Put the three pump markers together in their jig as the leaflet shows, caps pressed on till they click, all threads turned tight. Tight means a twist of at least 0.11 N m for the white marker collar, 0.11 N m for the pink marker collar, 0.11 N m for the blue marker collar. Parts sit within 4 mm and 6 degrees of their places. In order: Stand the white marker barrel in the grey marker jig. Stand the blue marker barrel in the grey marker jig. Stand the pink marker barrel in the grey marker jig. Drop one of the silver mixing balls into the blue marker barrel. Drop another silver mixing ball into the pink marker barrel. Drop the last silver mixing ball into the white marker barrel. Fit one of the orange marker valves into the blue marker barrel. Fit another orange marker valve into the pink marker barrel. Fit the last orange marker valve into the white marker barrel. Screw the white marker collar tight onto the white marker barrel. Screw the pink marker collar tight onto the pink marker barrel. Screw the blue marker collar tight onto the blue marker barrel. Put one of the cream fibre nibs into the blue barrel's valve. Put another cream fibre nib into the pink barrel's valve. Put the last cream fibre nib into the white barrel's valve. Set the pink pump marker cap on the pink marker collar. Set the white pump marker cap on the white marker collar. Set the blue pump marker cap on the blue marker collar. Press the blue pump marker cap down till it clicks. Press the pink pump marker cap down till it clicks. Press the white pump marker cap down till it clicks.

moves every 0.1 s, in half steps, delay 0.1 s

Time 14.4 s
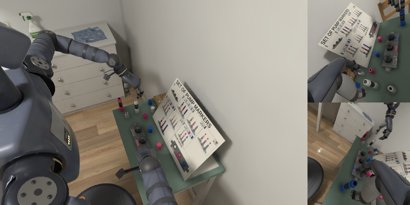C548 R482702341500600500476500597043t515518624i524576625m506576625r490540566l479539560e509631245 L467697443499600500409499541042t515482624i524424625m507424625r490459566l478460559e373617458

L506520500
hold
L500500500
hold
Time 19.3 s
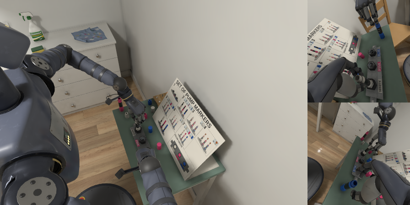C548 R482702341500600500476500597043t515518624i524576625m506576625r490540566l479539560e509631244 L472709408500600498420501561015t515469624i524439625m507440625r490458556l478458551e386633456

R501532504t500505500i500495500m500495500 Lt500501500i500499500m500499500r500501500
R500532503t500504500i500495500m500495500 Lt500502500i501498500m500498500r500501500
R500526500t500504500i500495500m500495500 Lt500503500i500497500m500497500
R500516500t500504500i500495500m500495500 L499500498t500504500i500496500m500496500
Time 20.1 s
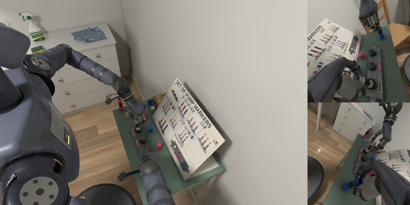C548 R482711342500600500476500597020t515528624i524563625m506563625r490540566l479539560e508635247 L472708408500600498420501561040t515481624i524425625m507426625r490459559l478460554e386633456

Rt500501500i500499500m501500500 L492444509l500500503
Rt500506498i499498499m500498499r500501499l500500499 L483432523500504500500r500500502l500500502
Rt501512496i499496498m500496497r500500497l500500497 L470436542500506500500r500500502
R500496500t501515496i499493498m499494497 L457450558500508500500r500500502
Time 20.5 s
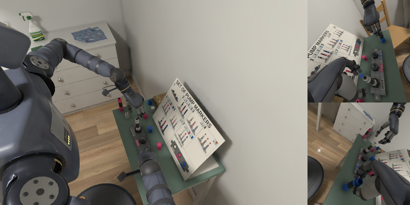C548 R482711342500600500476500597017t515529624i524562625m506562625r490540565l479539559e508635246 L469695412500600498422502562043t515482624i524424625m507425625r490460564l478460558e382626458

R500482506t501513496i499493498m500494497r500500497l501500497 L451466569500510500500l501500501
R500466516i499492498m500493498r500500497 L448478574501510502500
R502462543500494500500r500500497l501501498 L446496575501510502500
R507464573500488500500r500500497l500500498 L446510575502510499500l500501501
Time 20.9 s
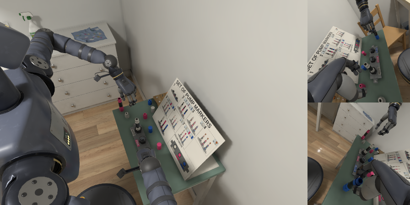C548 R482706344500600500476500597016t515530624i524561625m506561625r491540561l479539556e509634247 L459688427500600499426501567043t515482624i524424625m507425625r490460566l479460559e371614458

R510470592500486500500 L449524575502508499500
R508476596500486500500t501513496r500501497l500500498e525484597 L452534570501508502500
R508482586500488500500 L459538559501506502500
R506488571502492499500 L467536544
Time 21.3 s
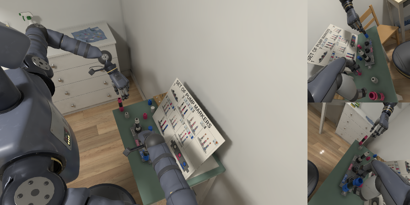C548 R484700364500600500465500594015t515530624i524561626m506561625r491540558l479540553e515631266 L448694443500600500430500572043t515482624i524424625m507425625r490460566l479461560e365607457

R503502547502496499500r499501499l500501499 L478530527
R504514526 L488524513
R502512509 L495514504500502500500
R500504503t501513497r500501499l500501499
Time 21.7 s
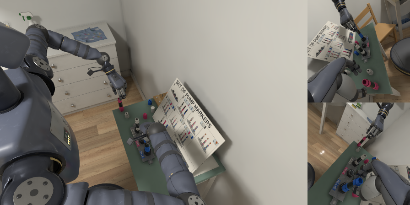C548 R485701373500600500463500593015t515530624i524561626m506561625r490541557l479541552e516631277 L443700449500600500431500572043t515482624i524424625m507425625r490460566l479461560e365608457

L500500500
R499500498
hold
hold
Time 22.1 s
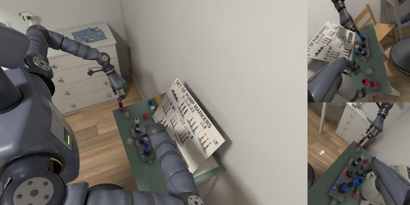C548 R485701373500600500463500593016t515530624i524561625m506561625r490542556l478542551e516632278 L443701449500600500431500572043t515482624i524424625m507425625r490460566l479461560e365609457

R500504497503496503500
R502508496504492505500
R503512497503494503500
R502512499
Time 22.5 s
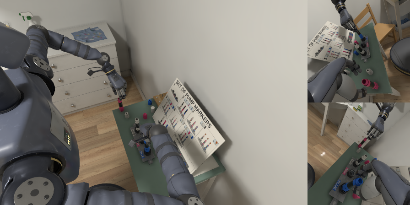C548 R485702373498600502460498591016t515530624i524561625m506561625r490542556l478542551e515632277 L444700449500600500431500572043t515482624i524424625m507425625r490460566l479461560e365609457

R500514500
R500518500
R500520500
R500520500
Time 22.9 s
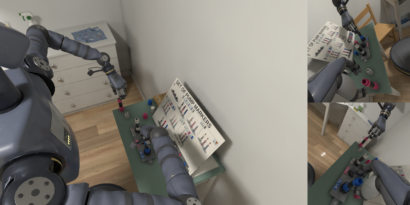C548 R485706373498600502459497591016t515530624i524561625m506561625r490542556l478542551e515634277 L443700449500600500431500572043t515482624i524424625m507425625r490460566l479461560e365609457

R499514498
R499508498
R502504499
hold
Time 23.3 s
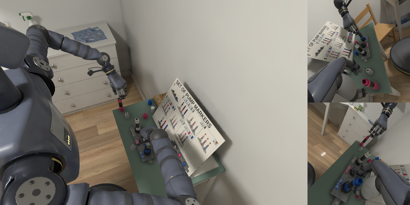C548 R485709373498600502459497591016t515530624i524561625m506561625r490542556l478542551e514636277 L444700449500600500431500572043t515482624i524424625m507425625r490460566l479461560e365609457

hold
R500502500t501510497i499495498m500495498r500501500 L502516499t500496500i500504500m500503500
Rt500503499i500498499m500498499 L502530499t500495500i500505500m500504500
R500502500t500499500i500501500m500501500r500499500 L500538500t500495500i500505500m500504500
Rt500498500i500502500m500502500r500499500 L500538500t500496500i500505500m500504500
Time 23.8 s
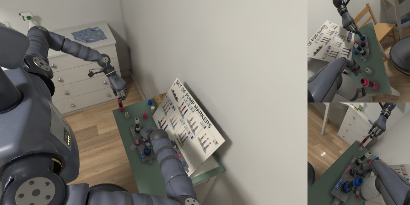C548 R485709373498600502459497591016t515530624i524561625m506561625r490543556l478542551e514636277 L444704449500600500431500572037t515480624i524427625m507427625r490460566l479461560e366611457

Rt500497500i500504500m500503500 L500530500t500496500i500505500m500504500
Rt500496500i500504500m500504500 L500520500t500496500i500505500m500504500
R500496500t500489500i500513500m500513500r500500503l500500503 Lt500496500i500505500m500504500
R500488500i499512500m500513500r500499503l500499503 Lt500496500i500505500m500504500
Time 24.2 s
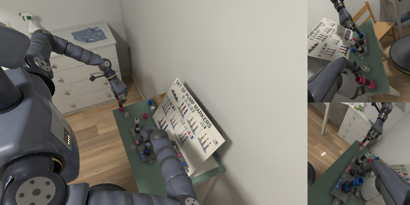C548 R485709373498600502459497591023t515526624i524565625m506564625r490542556l478542551e514636277 L444710449500600500431500572027t515475624i524433625m507432625r490460566l479461560e368615457

R500474500m500509500r500499507l501498506 Lt500495500i500505500m500504500
R502460499e510474497 Lt500495500i500505500m500504500
R511442491l500500503e515462487 Lt500501500i500501500m500504501
R524430482500504500500r500500502l500500502e516456473 Lt500501499m500504500
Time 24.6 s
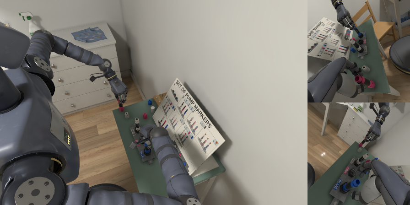C548 R485704373498600502459497591045t515517624i523577625m506577625r490540563l479539557e515633277 L444711449500600500431500572018t515471625i524438626m507437625r490460566l479461560e368615457

R541430470500510500500r500500502 Lt501494498i499504499m500501499l500500499
R553438460500516500500 L500498497t501487497i499506498m499501498r500500498l500499498
R562446455497518500500l500500501 L501484492t501488498r500500497l501500497
R566452451497516500500 L500470482t501489498i499506498m500503499r500500497l501499497
